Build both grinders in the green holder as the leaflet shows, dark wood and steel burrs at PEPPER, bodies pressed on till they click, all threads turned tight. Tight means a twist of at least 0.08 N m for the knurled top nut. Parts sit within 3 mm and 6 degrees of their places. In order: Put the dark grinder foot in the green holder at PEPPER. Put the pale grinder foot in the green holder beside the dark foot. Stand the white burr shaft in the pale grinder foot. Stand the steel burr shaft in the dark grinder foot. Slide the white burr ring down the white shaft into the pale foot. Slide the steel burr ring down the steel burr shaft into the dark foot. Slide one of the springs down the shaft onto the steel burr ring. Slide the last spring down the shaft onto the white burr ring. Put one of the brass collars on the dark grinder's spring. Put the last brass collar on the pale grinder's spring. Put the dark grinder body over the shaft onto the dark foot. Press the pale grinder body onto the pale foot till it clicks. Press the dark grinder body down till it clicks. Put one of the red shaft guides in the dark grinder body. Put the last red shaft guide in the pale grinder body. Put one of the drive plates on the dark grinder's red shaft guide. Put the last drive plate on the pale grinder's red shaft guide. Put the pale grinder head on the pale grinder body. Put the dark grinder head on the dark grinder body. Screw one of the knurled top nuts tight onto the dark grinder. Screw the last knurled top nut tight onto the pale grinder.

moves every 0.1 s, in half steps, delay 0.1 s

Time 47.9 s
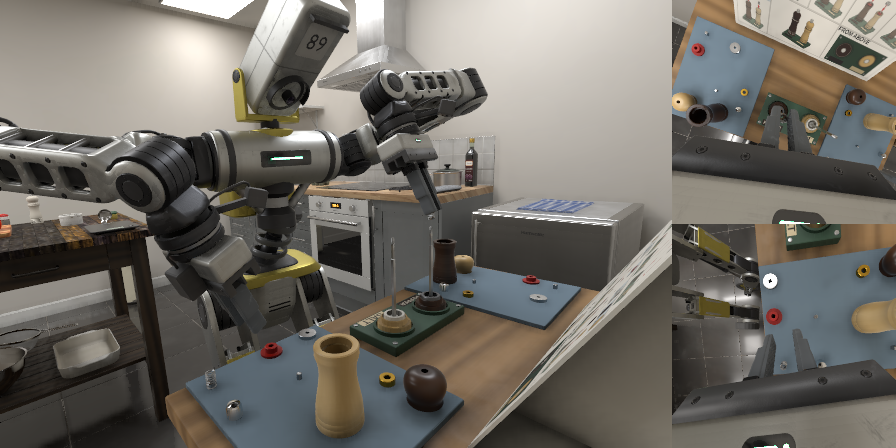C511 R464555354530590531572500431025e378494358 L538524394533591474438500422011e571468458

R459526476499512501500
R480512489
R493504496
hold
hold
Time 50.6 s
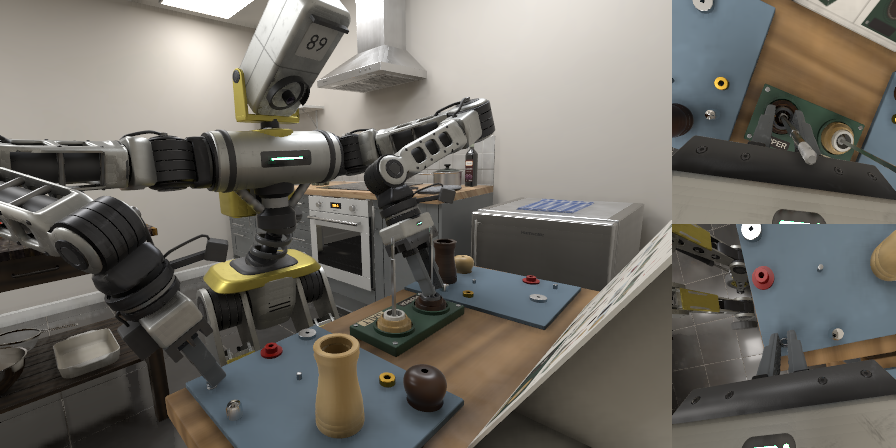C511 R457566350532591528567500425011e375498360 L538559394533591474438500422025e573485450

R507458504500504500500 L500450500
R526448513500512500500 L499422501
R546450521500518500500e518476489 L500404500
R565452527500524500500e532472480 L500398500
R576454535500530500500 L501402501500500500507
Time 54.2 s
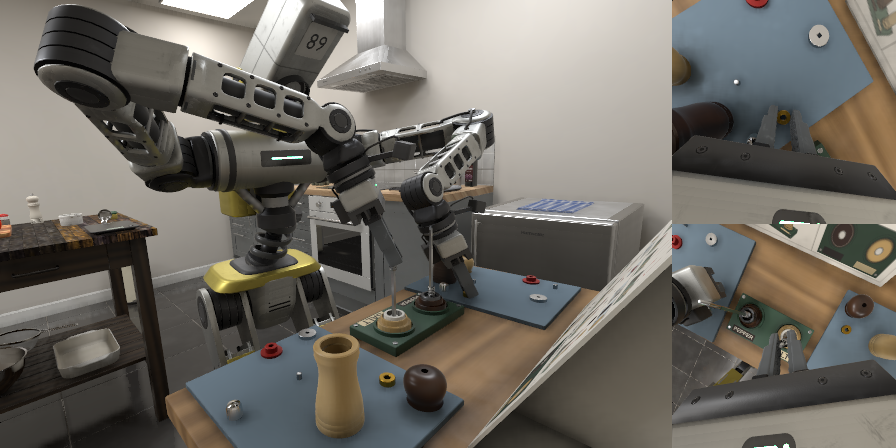C511 R519545378542591494486501401011e434473352 L560567409542591497494500400019e579489462

R500562500 L500500500500500500504
R500552500
R500536500
R500522500
hold
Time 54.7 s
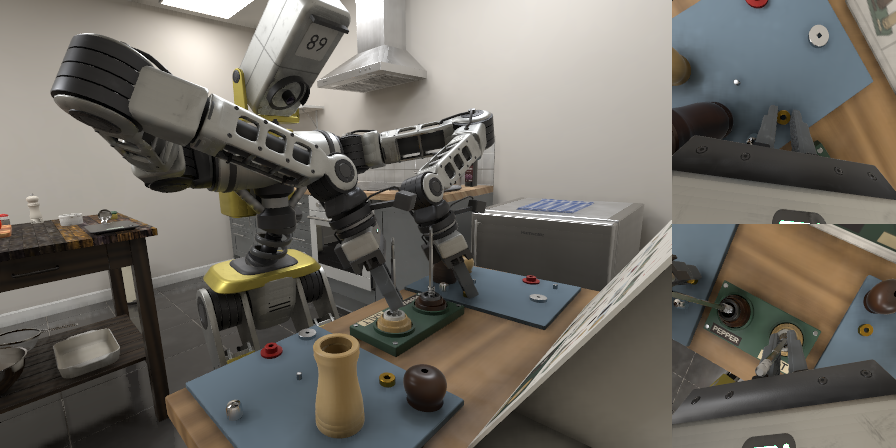C511 R519559378542591494486500401011e438479351 L560567409542591497494500400019e579489462

R499502499500500500514
hold
R500500500
hold
hold
hold
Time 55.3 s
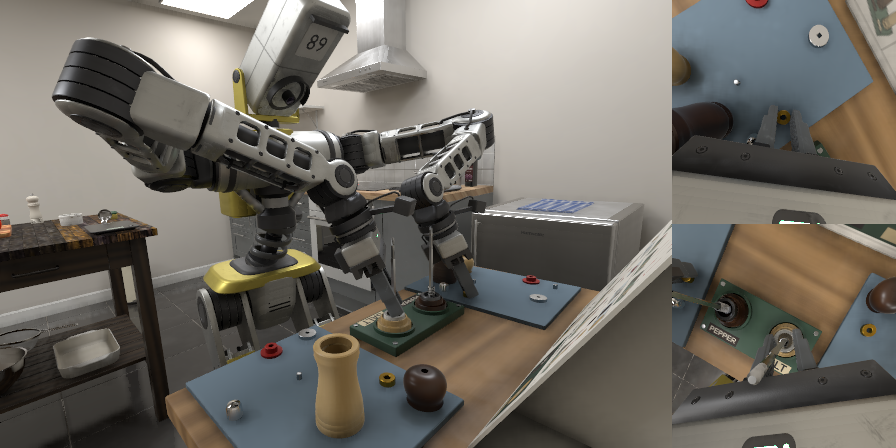C511 R519559378542591494486500401025e438479351 L560567409542591497494500400019e579489462

R500476500 L500478500
R500450500 L500454500
R499422501 L500428500e498460517
R500406500 L499414499500502500500e497452521
R500398500 L491424495500506500500
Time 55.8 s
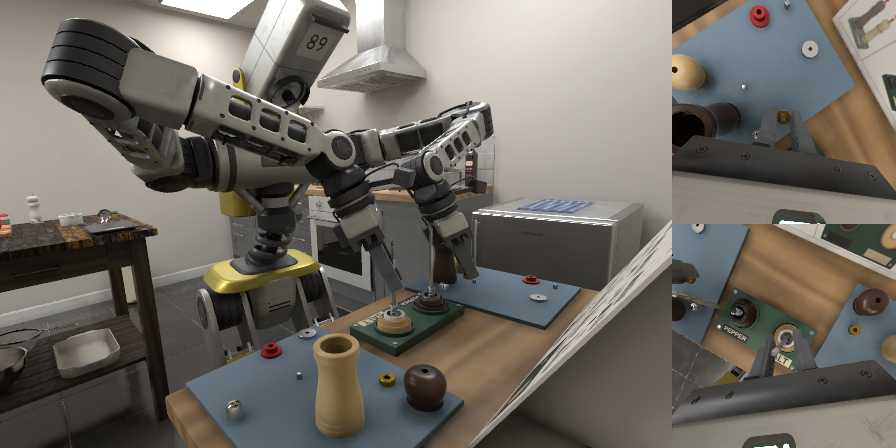C511 R519544378542591494486500401025e434472352 L560553409542591497493500400019e579482465

R500402500500502500507 L487444491500512500500
R500424492500506500500e484464515 L484458488500516500500
R497448483500512500500 L481462485500518500500
R495472479500516500500 L475460480500524500500
R495490476500516500500 L466454474500530500500
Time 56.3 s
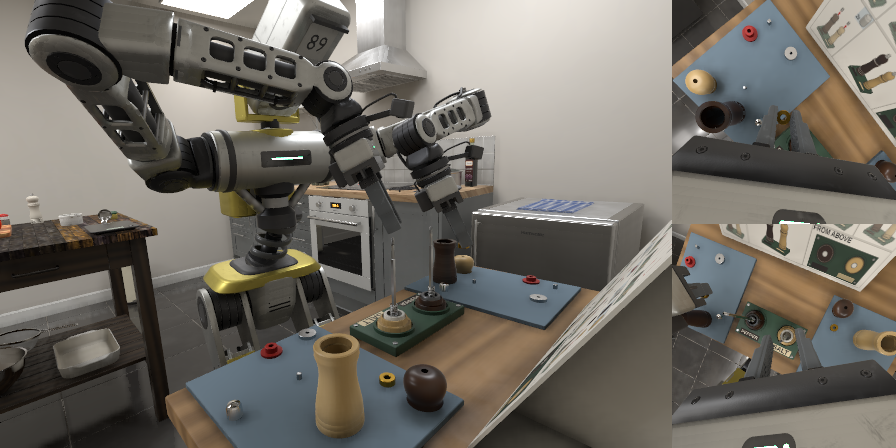C511 R519526375541591491478500402032e429464355 L555540405541591490477500403019e577476465

R495502470499518501500 L462452473500534500500
R495508468500522500500 L462454473500534500500
R493524463500526500500 L464458472500534500500
R490544458500530500500 L464466472500534500500
R488564454500534500500 L462478473500534500500e488484486
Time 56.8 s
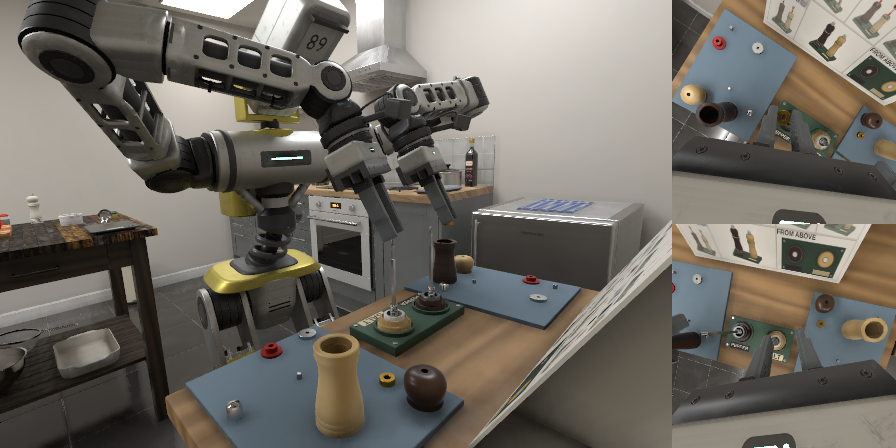C511 R516531365538591482457500410032e428465355 L544528398536591478447500415019e574471462

R487574450500536500500 L464490475500532500500
R487578450499534499500 L472498480500524500500
R487580450499534499500 L482502487499516501500
R488578451500536500500e522530491 L491502495499508501500
R488572454500534500500
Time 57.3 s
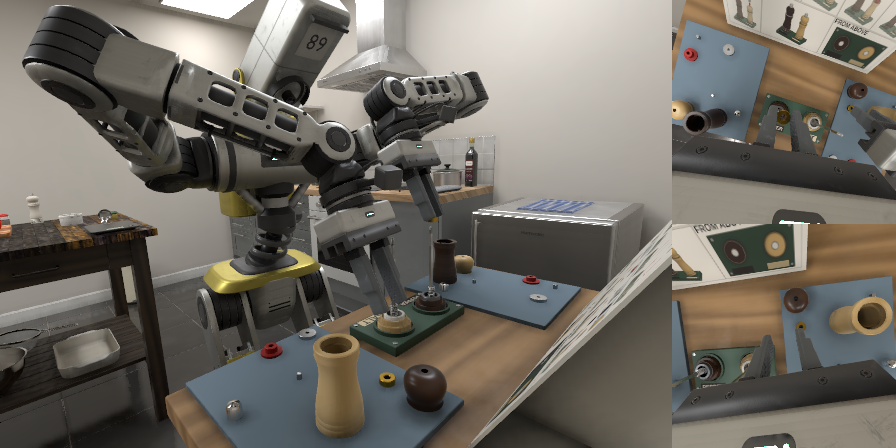C511 R513552352530591470429500429032e432473352 L538527394531591471431500427019e573470459

R490556464500526500500 L500500500
R492540476500518500500
R495520487
R498504496499502501500
hold
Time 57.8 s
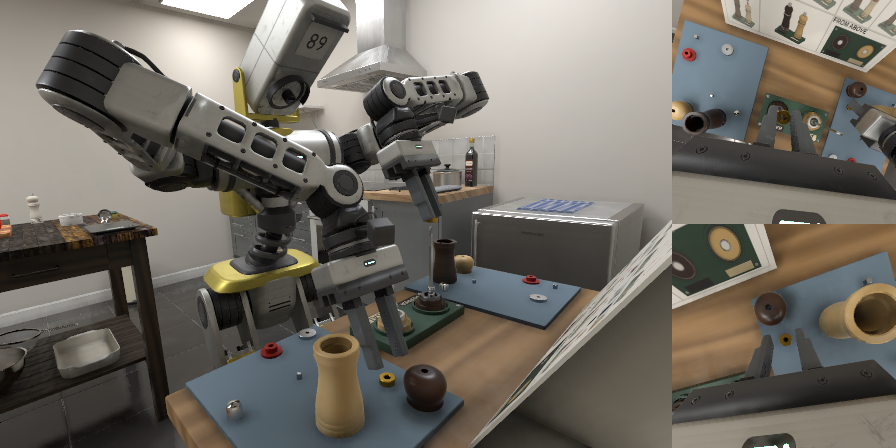C511 R511561346525591466420500440032e435478351 L538527393531591471432500427019e573470459

R501500501500500500500
R500504500 L500502500
R501516501 L500508500
R501530501 L500516503
R501530501 L500520503
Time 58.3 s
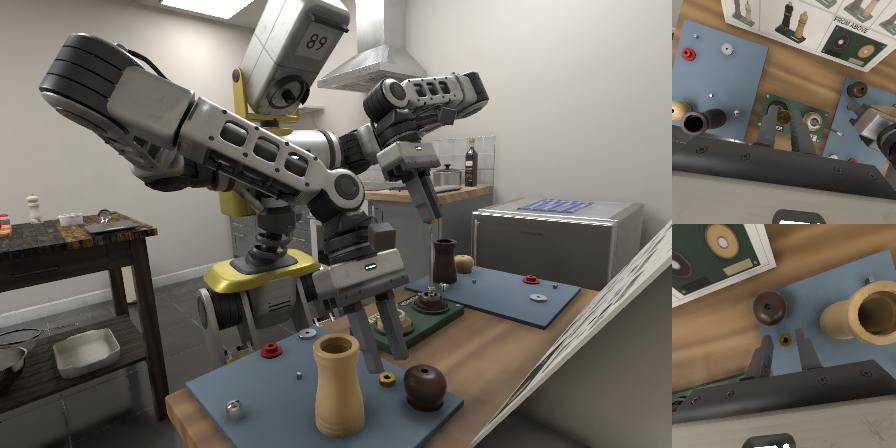C511 R511565346525591466420500440032e436480350 L538529394531591471431500427019e573470459

R500520500 L500524500
R500510500 L500532500
R500504500500500500482 L500540500
R501500501 L500542500
L500542500
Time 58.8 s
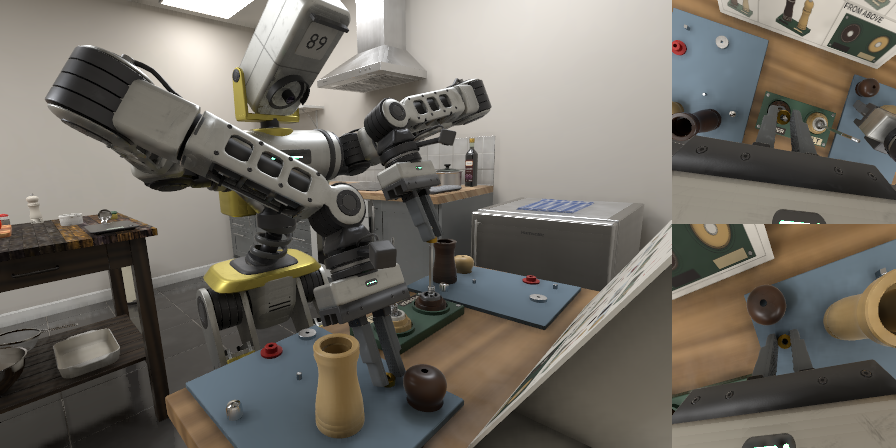C511 R511568346525591466420500440019e437481350 L538538394531591471432500427019e574475457

L500550500
R500500500500500500494 L500560500e501524484
L500560500
L500552500
L500536500
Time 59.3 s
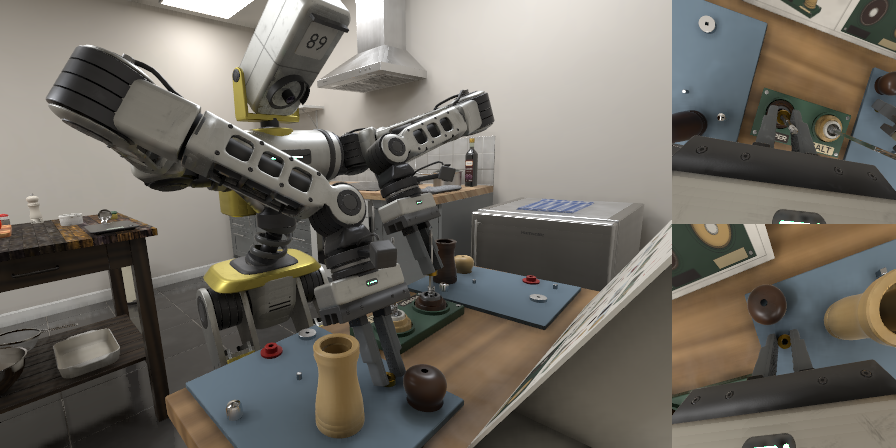C511 R512568346525591466420500440019e437481350 L538553394531591471432500427019e575482453

L500520500
L500508500
L500504500500500500513
hold
hold
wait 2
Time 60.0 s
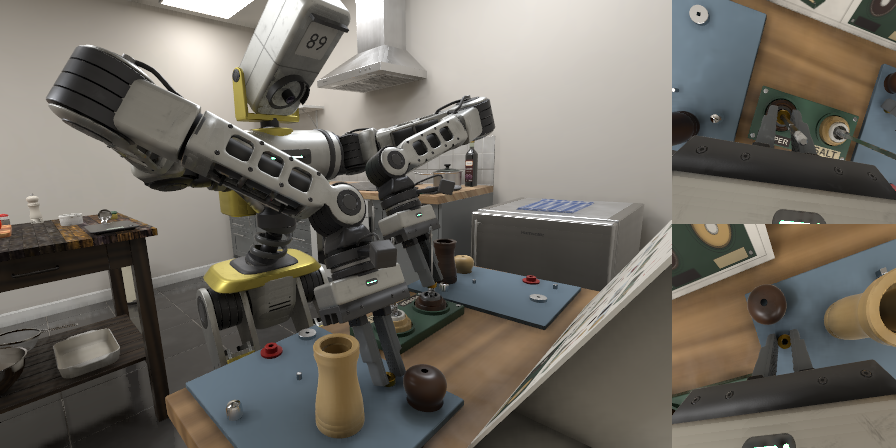C511 R511568346525591466420500440019e437481350 L538555394531591471431500427019e575483452

hold
L500500500
hold
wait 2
R500484500 L500478500
R500464503e495474506 L500454500
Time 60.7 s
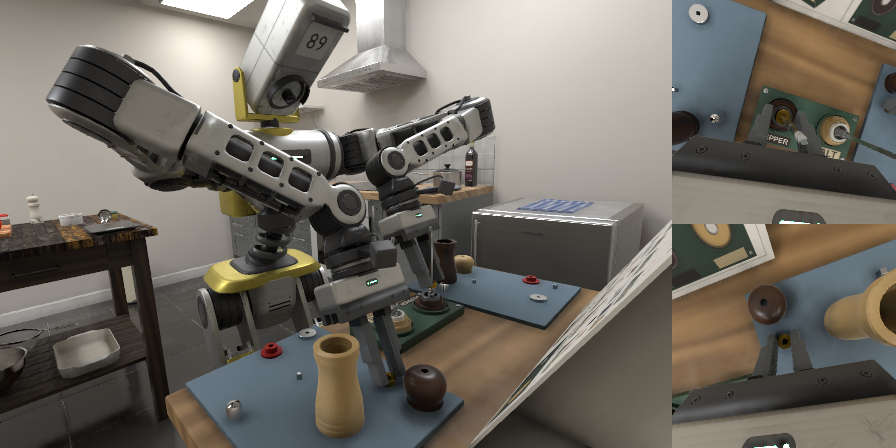C511 R512566346525591466420500440019e437481350 L538554394530591471432500427032e575483453

R503450511 L500428500
R505444521 L500412500
R507438528 L501410501e492452523
R507434534 L502418507501500501529e493456526
R507434539 L509440519504500504500
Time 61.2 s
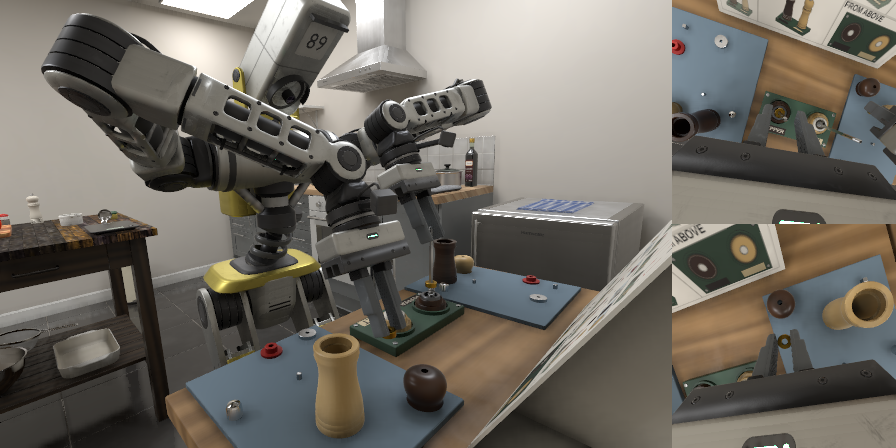C511 R513550352525591466420500440019e435471353 L538532394530591471432499427049e574472459

R510436542 L514466532507500507500
R512440546 L516486536509500508500
R512442549e511462524 L517500538510500510500
R512446546 L525514553513500512500
R510450545 L531526570515500516500
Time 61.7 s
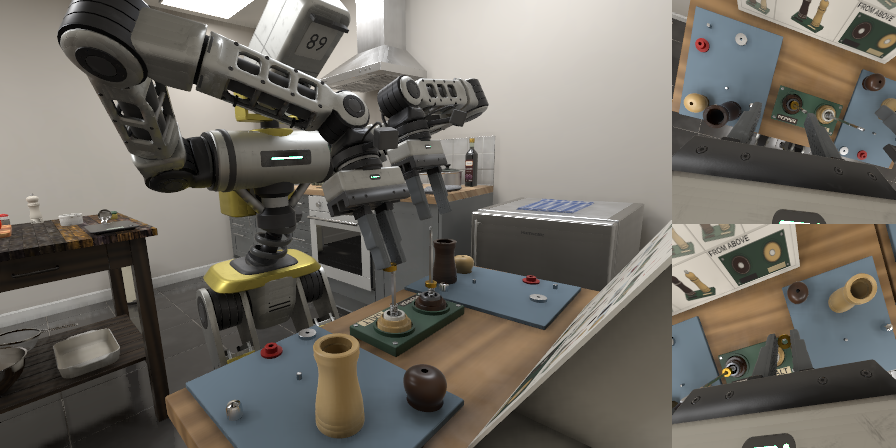C511 R516534364525591466420500440019e438462359 L543528405522595479431500427061e578473471

R510460539 L534538581518500519500
R508472535 L533546582519500520500
R508484529 L533548579518500519500
R507492525 L533546574518500516500
R507498525 L525536558515500514500
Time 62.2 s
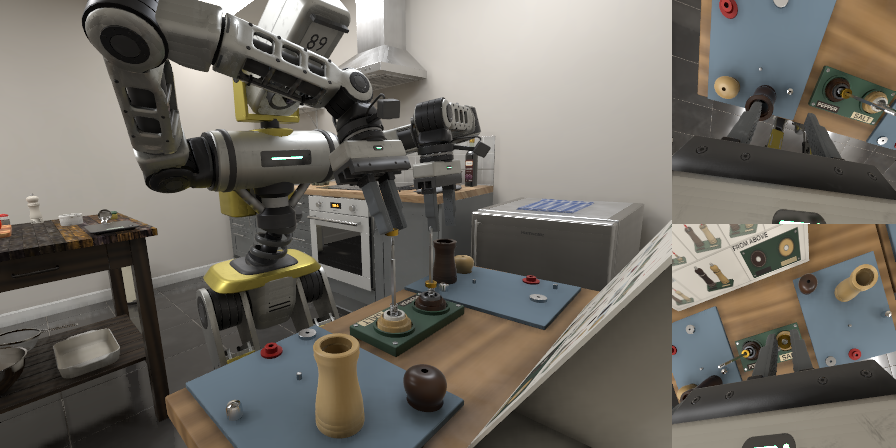C511 R518527374525591466420500440019e441458363 L552540427504600495431500427061e582486494

R505502524 L516524539510500510500
R502504515 L509510519
R500502506
hold
hold
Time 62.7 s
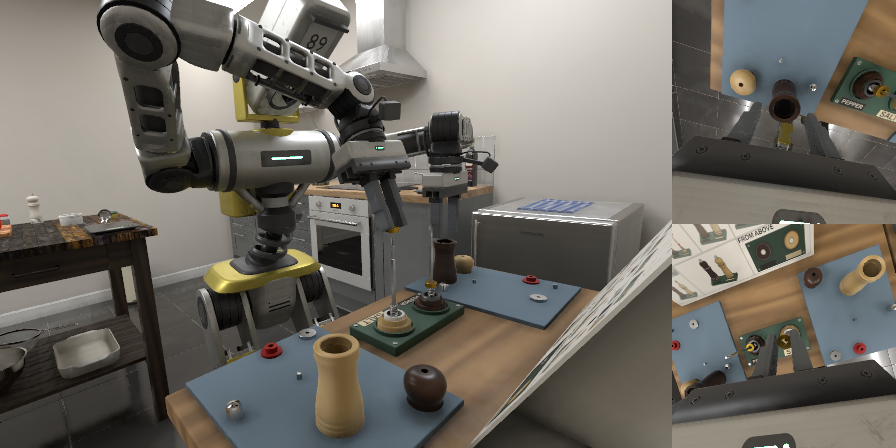C511 R519527377525591466420500440019e443457364 L554543432500600500431500427061e581489499

R499508499 L499516499
R499516499 L499532499e501502499
R500522497 L499532499
R500524500 L499520499
R500532500 L500512500
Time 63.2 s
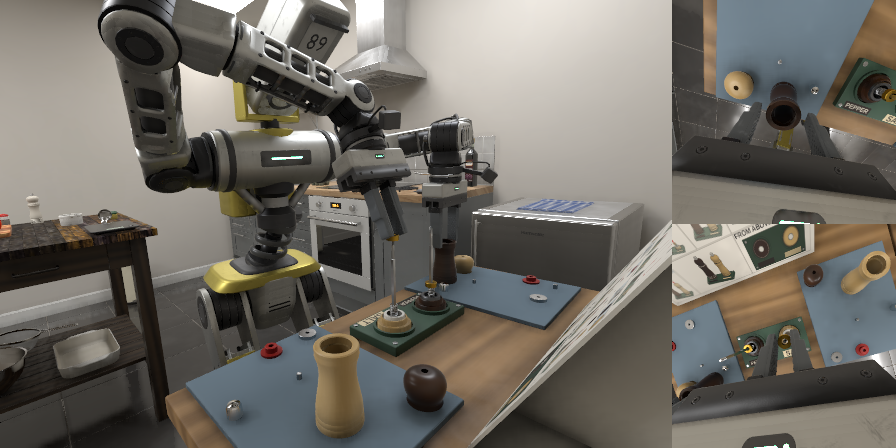C511 R519532377525591466420500440019e445459363 L554549432500600500431500427061e582490498

R500540500 L500504500500500500460
R500542500 L500500500500500500460
R500540500e514512499 L500500500500500500460
R500550500e517516499 L500500500500500500490
R500560500e521524495 L500500500500500500490
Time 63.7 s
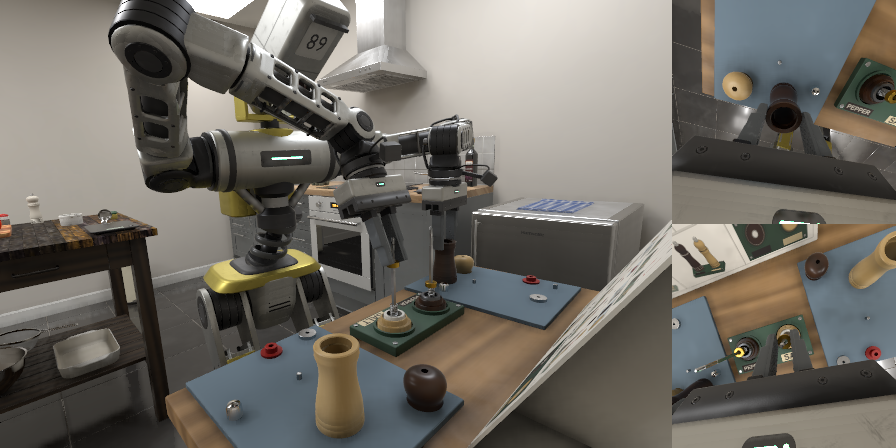C511 R519543377525591466420500440019e449463362 L554550432500600500431500427046e582490498

R500560500e521528495 L500500500500500500490
R500552500
R499536501
R500520500
R500510500
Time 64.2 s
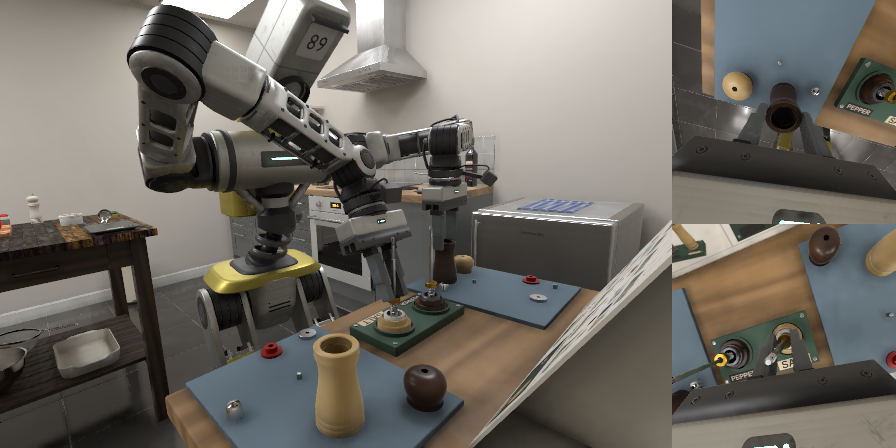C511 R519555377525591466420500440019e453469361 L554550432500600500431500427046e582490498

R500502500500500500513
hold
R500500500
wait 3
R500478500 L499482499
R500452500 L497462494
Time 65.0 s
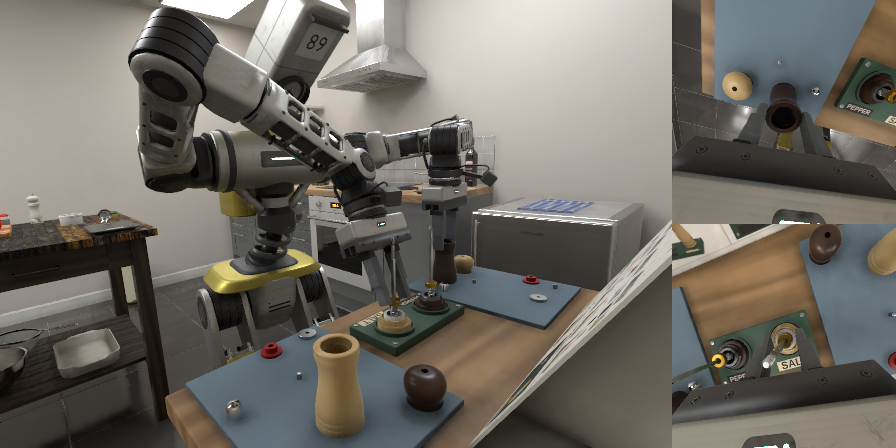C511 R519555377525591466420500440032e452469361 L554550432500600500431500427046e582490498

R500424500 L492446482
R500410500 L487438469
R500406497e468454511 L483436460
R498414496500500500529 L478438453
R491436483503500503500 L477438449
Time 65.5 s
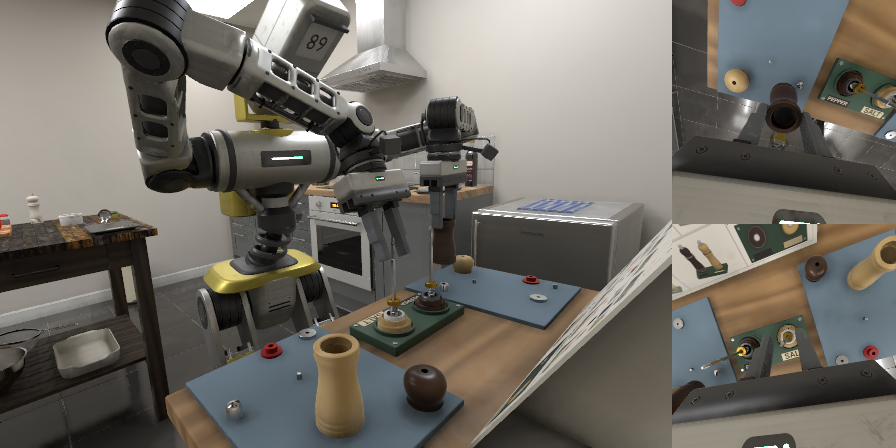C511 R519536377525591466420500440032e446460363 L551536426500600500431500427046e582483491

R485458469509500505500 L475438447e488456442
R482478464509500505500 L474438446e482456443
R483492465507500507500 L475440447e479460443
R478510456509500508500 L477442446
R472526442513500509500 L477448443
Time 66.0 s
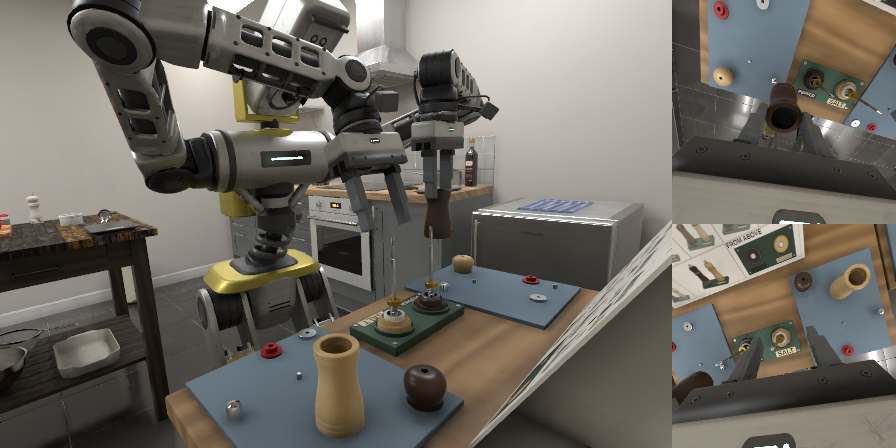C511 R514525369520594472420500440061e435460359 L544517410501600500431500427046e576470472

R465536429516500512500 L472458442
R460540422518500513500 L474468443
R459542418518502513500 L480484454
R459542418518500513500 L485496467
R460540422518500513500 L492500482499500501500
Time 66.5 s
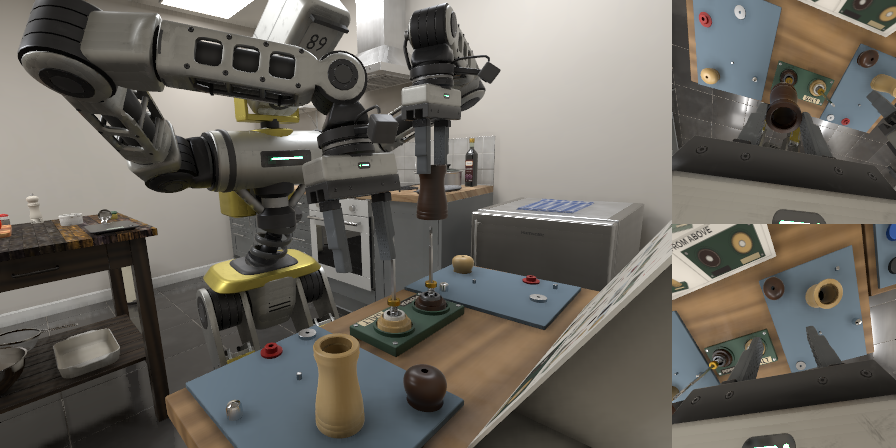C511 R504535348509599488420500440061e427472351 L537508396501600500431501427046e570465458

R463538425516500512500
R471530440512500511500e500524492
R479520461507500507500e503510497
R489508482
hold
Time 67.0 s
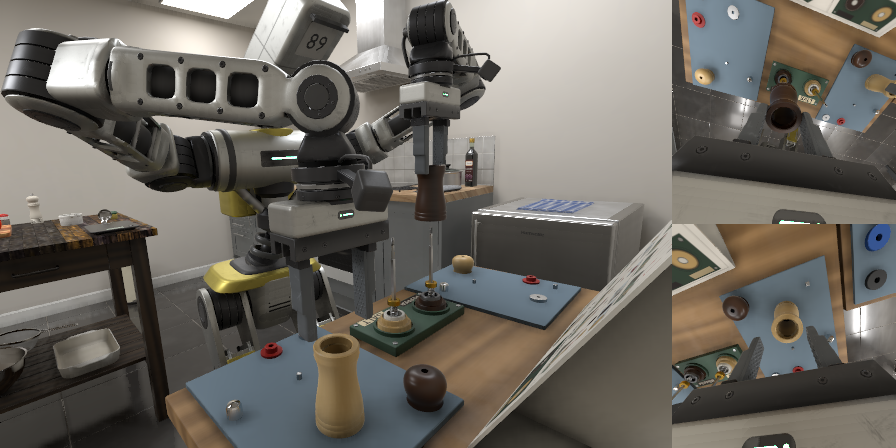C511 R496544333500600500420500440061e426477349 L537509394500600500431500427046e570466458

hold
hold
hold
hold
R501518499 L501514499
R504534498 L501530499
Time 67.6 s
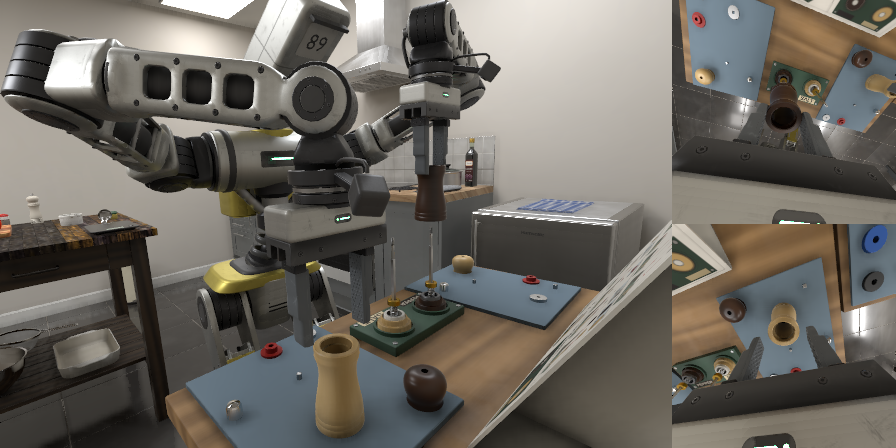C511 R496545332500600500420500440061e426478349 L537509394500600500431500427046e570466458

R503534497 L501548499
R501522499 L500560500
R500510500 L501572501
R500504500500500500460 L500580500e511526497
R500502500501500501460 L500582500
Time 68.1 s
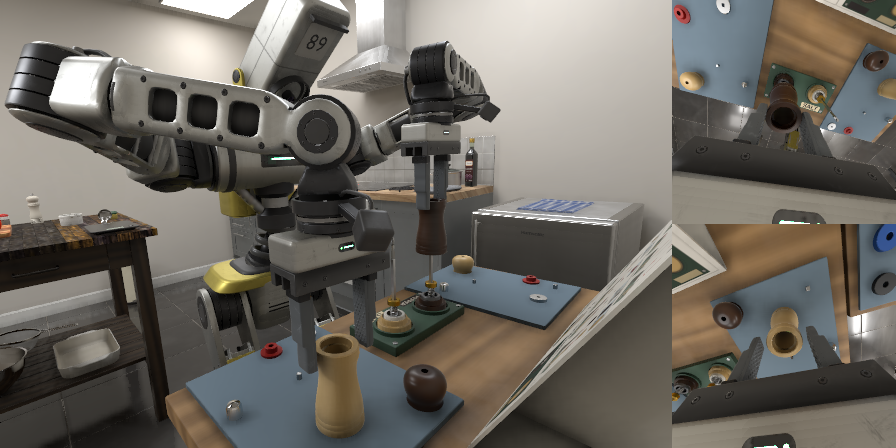C511 R496550332500600500420500440059e427480349 L537527394500600500431500427046e573473457

R500500500501500501460 L500580500
R499500501500500500490 L500566500
R499500501500500500490 L500546500
R500500500500500500490 L499532501
L500524500
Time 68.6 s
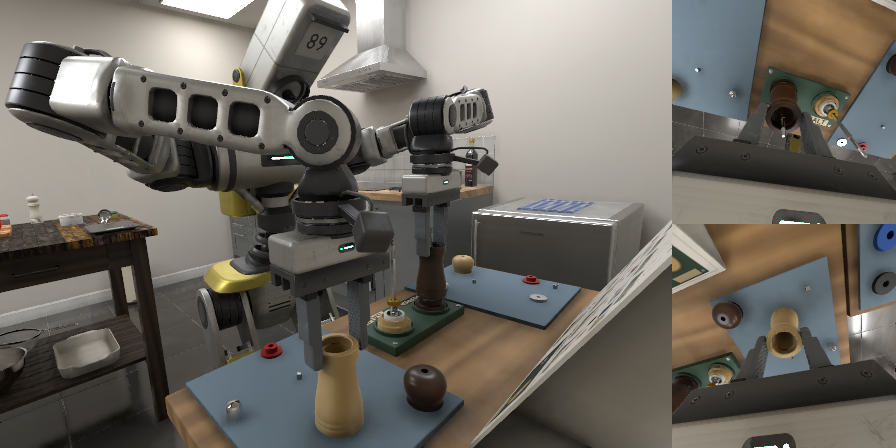C511 R496550332500600500420500440046e428480349 L537543394500600500431500427046e575480455

L501518499
L500516500
L500520500
L501524501
L501522501
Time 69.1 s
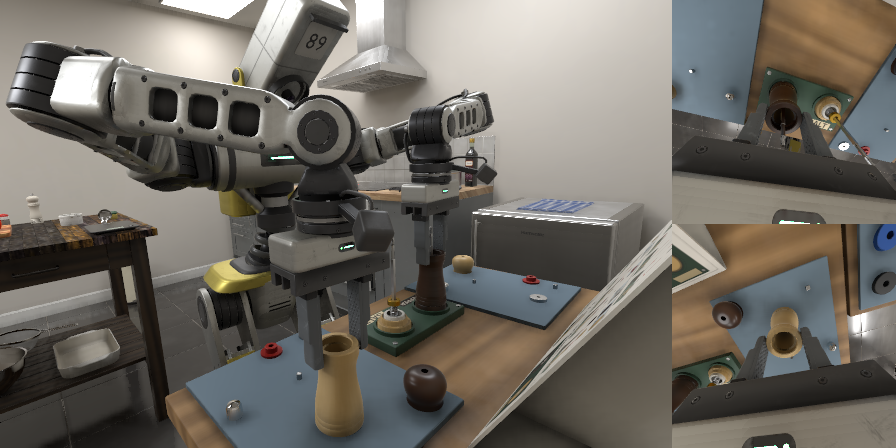C511 R496550332500600500420500440046e428480348 L537546394500600499431499427047e575481455

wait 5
R501500499
hold
hold
L501508501
L501504501503500500515
hold
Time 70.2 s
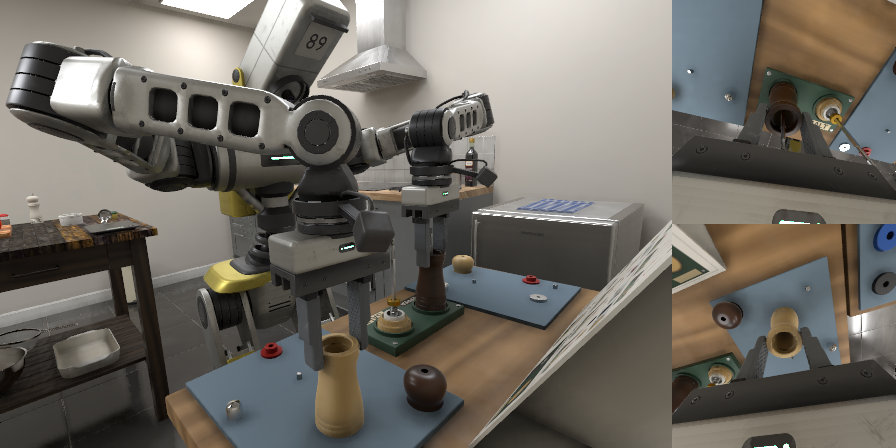C511 R496550332500600500420500440046e428480348 L537546394500600500431500427059e575481455

hold
hold
L500496500
L500484500
L499474501
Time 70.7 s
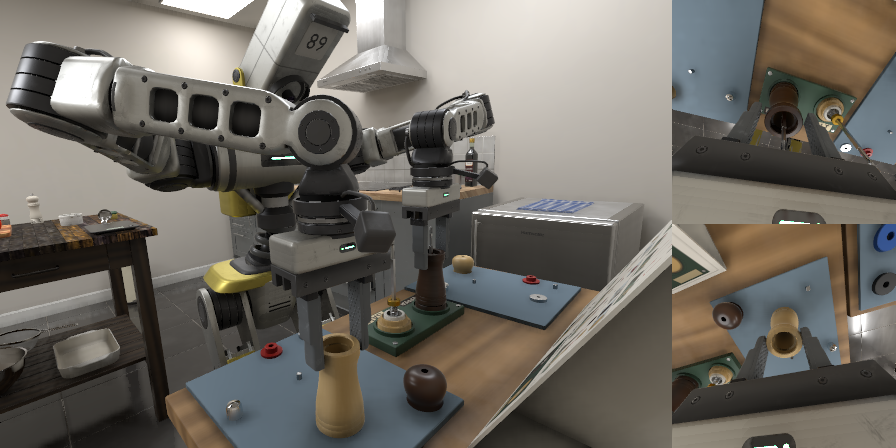C511 R496550332500600500420500440046e428480349 L537545394500600500431500427061e575481455

R500500500 L499470501
L500474500
L500484500
hold
hold
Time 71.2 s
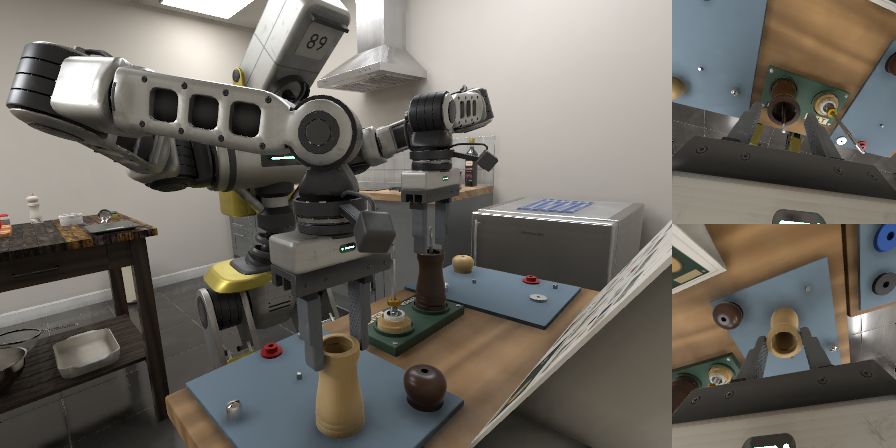C511 R496550332500600500420500440046e428480349 L537540394500600500431500427061e575478455

L500502500500500500470
hold
hold
L500500500
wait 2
L500502500
L500506500
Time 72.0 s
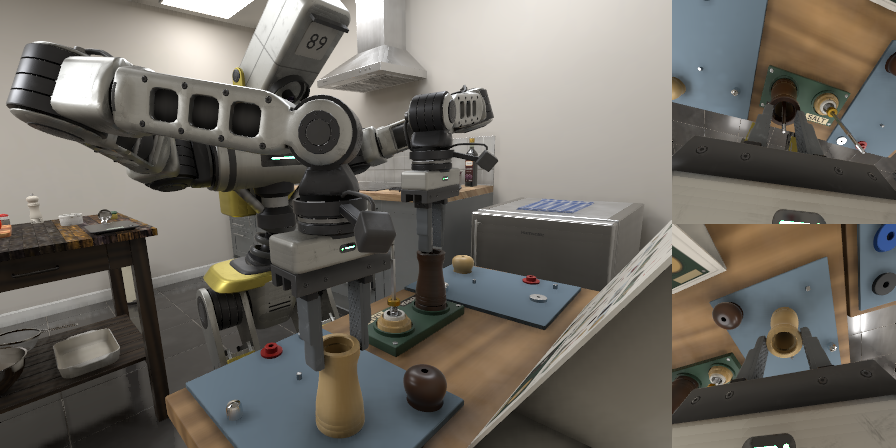C511 R496550332500600500420500440046e428480349 L537540394500600500431500427031e575479455

L500510500
L500510500
L500510500
L500514500
L500518500
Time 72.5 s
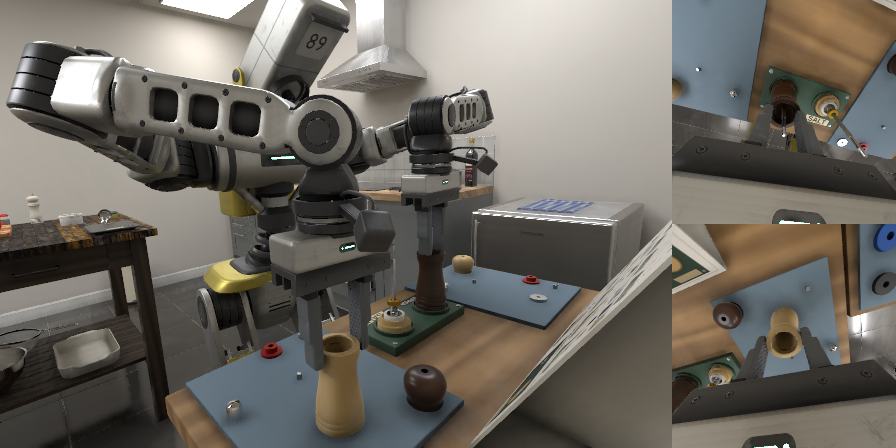C511 R496550332500600500420500440046e428480349 L537541394500600500431500427031e575479455

L500522500
L500526500
L501530501
L501534501
L501538501
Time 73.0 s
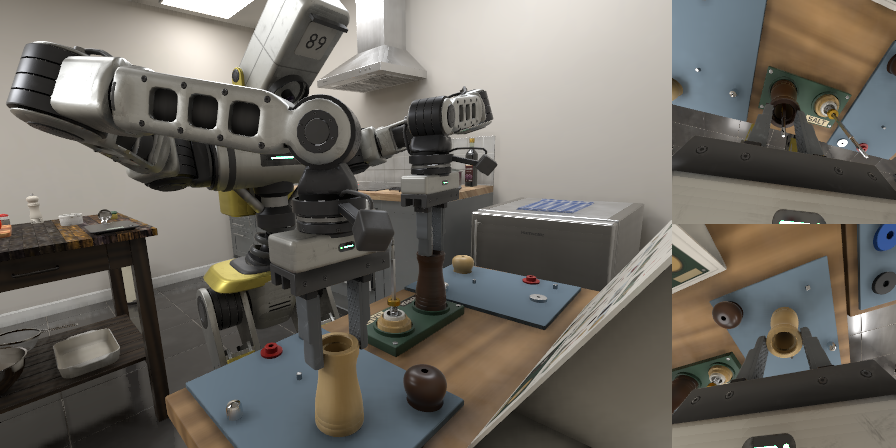C511 R496550332500600500420500440046e428480348 L537542394501600500431500427031e575479455

L503502497500500500500
L501502499
L500504500499500501500
hold
hold
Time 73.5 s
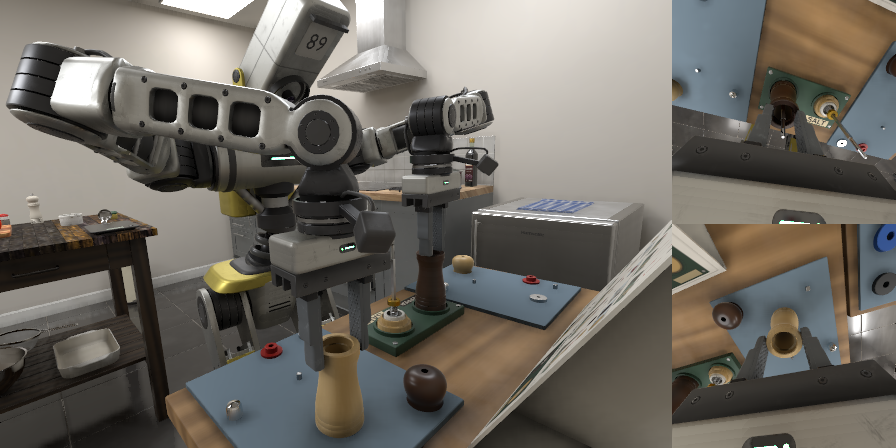C511 R496550332500600500420500440046e428480349 L537542394500600499431500427031e575480455

hold
R500480503 L499478501
R503458508 L500452503
R511444524 L503434503
R520440540 L507434504
R526438551 L517454508
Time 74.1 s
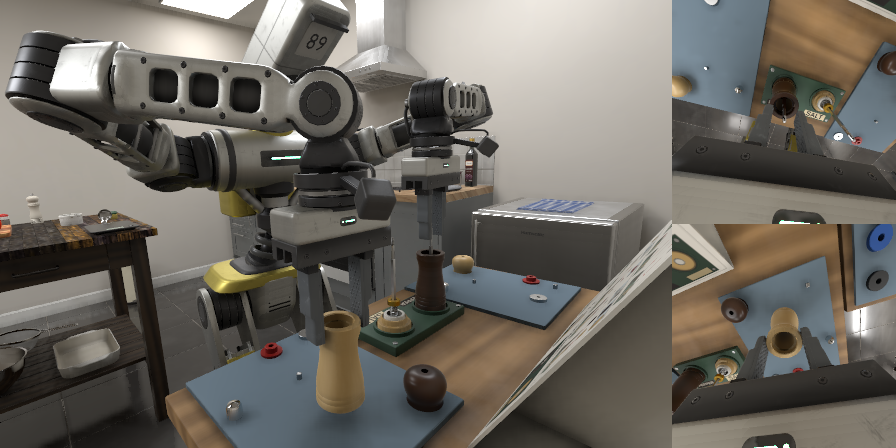C511 R497543334500600500420500440046e428477349 L537533395500600500431500427031e574476457

R528438558 L530480514
R529440565 L542502522
R532442565 L553516528
R532442565 L566534534
R531442567 L578548539e522530559
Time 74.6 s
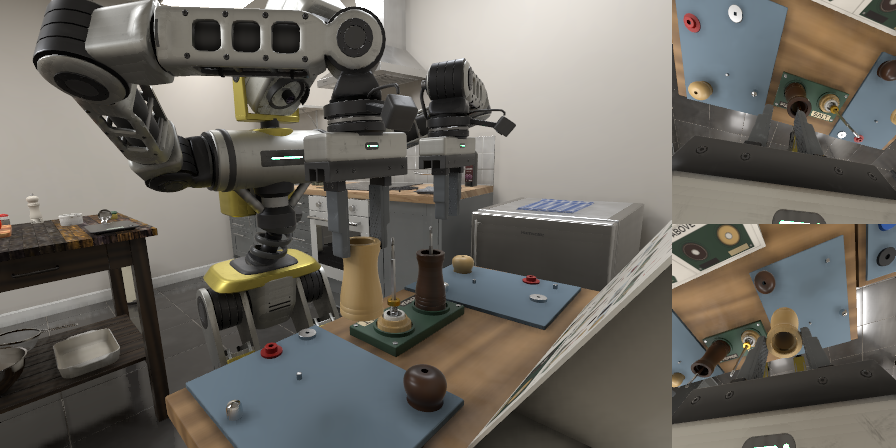C511 R506524352500600500420500440046e435466355 L548529400500600500431500427031e579478468

R531444567 L582554541e519530562
R531446567 L581554542e515532560
R532456568 L581554542e511532556
R531466567 L584554542
R526482554 L582554541
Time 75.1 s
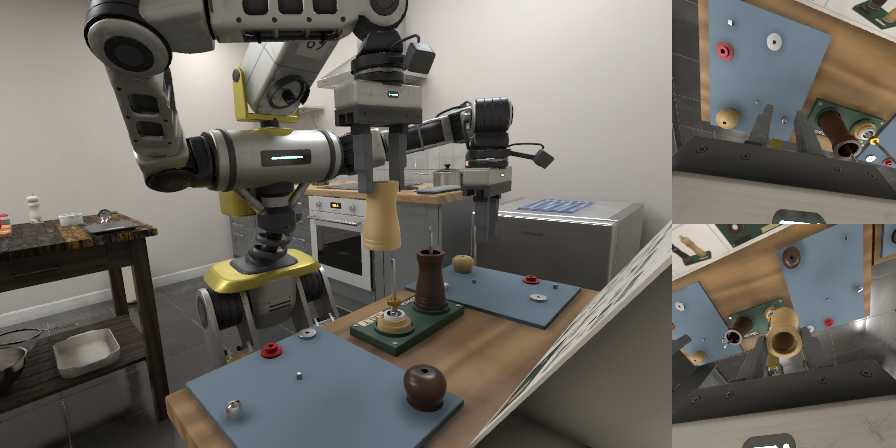C511 R515510371500600500420500440046e444459363 L571544411500600500431500427031e583487484

R518494539 L581554542
R511500521e510492512 L581552539
L578550539501498499500
L561540532
L540526521
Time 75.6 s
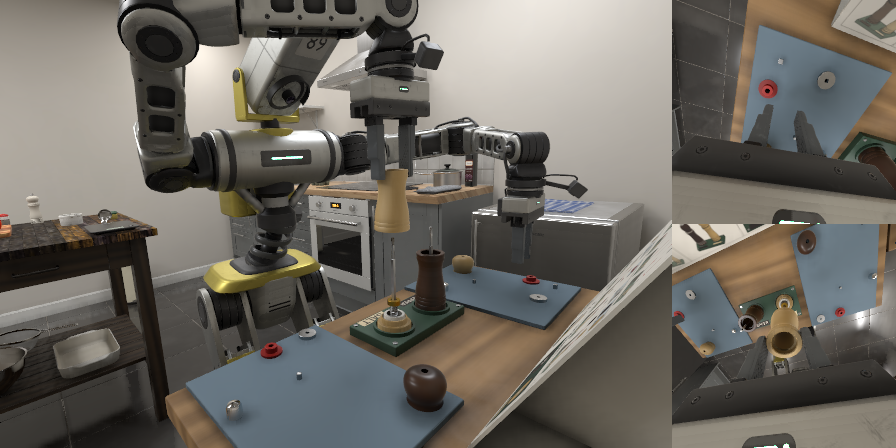C511 R518509378500600500420500440046e447457366 L593558422500600500432500427031e583494493

L520512511
L506504503
hold
hold
hold
hold
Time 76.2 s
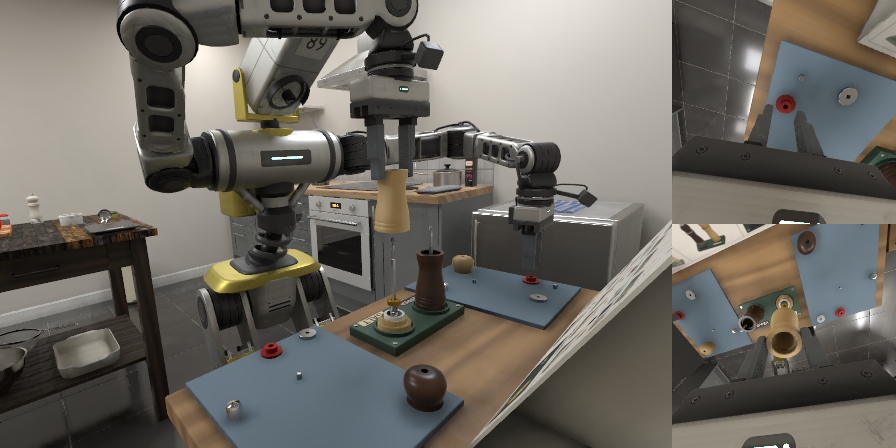C511 R518509378500600500420500440046e447457366 L596561424500600500432500427031e583494494

hold
R499500501
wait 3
R500512500499500499500 L499516499
R499528499 L498530496
R499546499 L500530497
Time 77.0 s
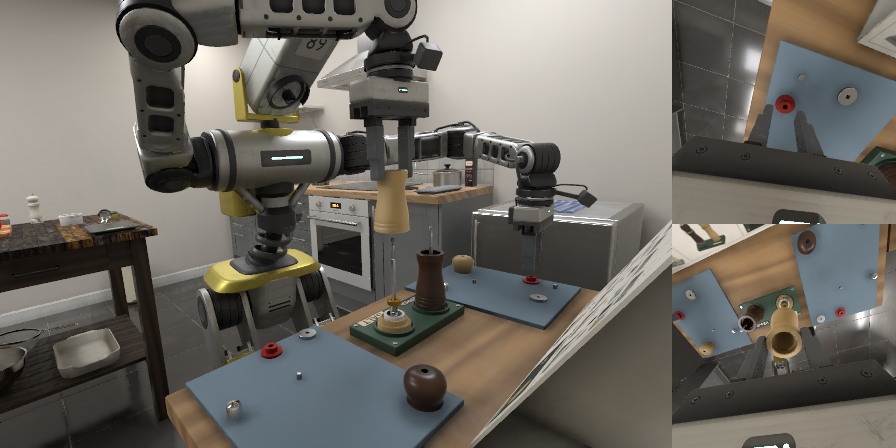C511 R518511378501600499420500440046e447458365 L596563424500600500432500427031e583495493

R500562500501500499500 L501522499
R501574501 L500512500
R500580500 L500504500500502500481
R500582500
R500578500
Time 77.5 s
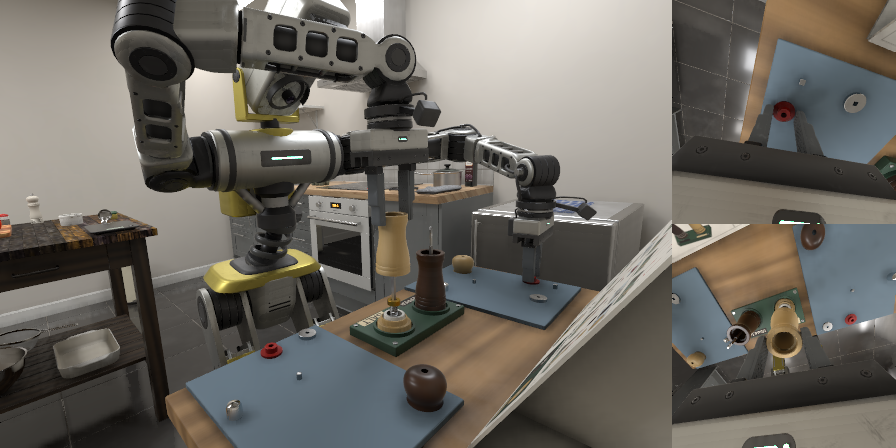C511 R518530378501600500420501440046e448466361 L596567424500600500431500427016e583496493

R500564500
R500546500 L499500501500500500495
R500532500
R500524500 L500500500
R500518500
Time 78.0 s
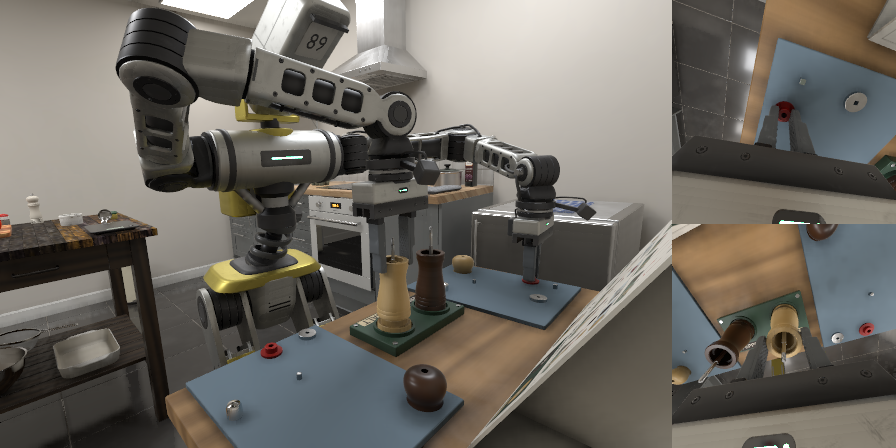C511 R518544378501600500420501440046e450471359 L596567424500600500431500427016e583496493

R500516500
R500518500
R500522500
R500522500
hold
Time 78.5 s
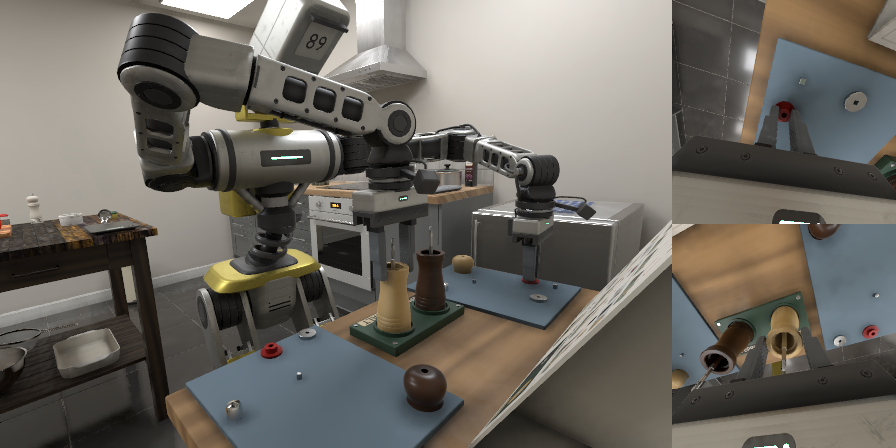C511 R518546378502600499420501441047e451472359 L596567424500600500431500427016e583496493

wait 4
L501500499
hold
hold
R499508501
R499504501500500500515 L501502499
R500502500
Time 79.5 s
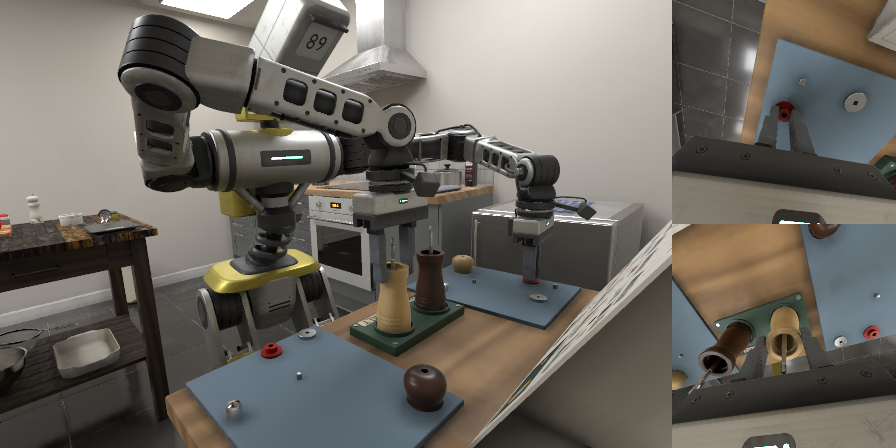C511 R518547378502600499420501441061e451472359 L596567424500600500431500427016e583496493

hold
hold
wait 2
R500480500 L497476497e499484501
R500456500 L491452495
R497432500e489464512 L468442484
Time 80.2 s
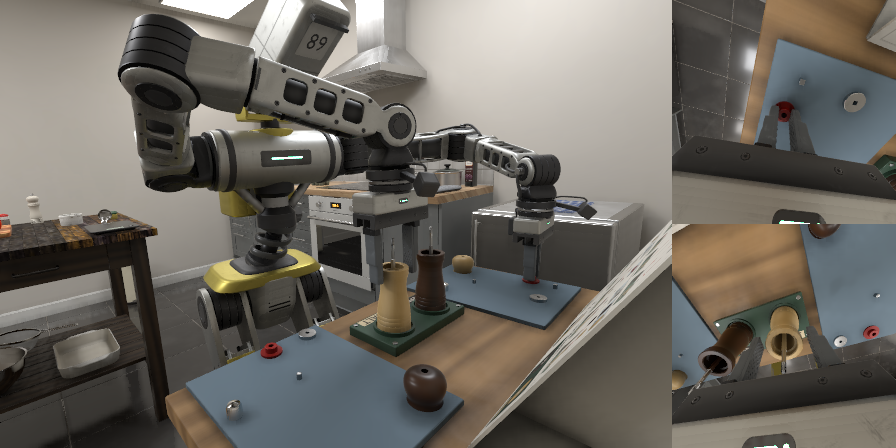C511 R518544378502600499420501441061e450470359 L596563423500600500431500427016e583494493

R496420499500500500470 L445444474
R483432495 L428444463
R466456493 L419446458
R449478488500500503500 L415446457
R439492484 L416446458
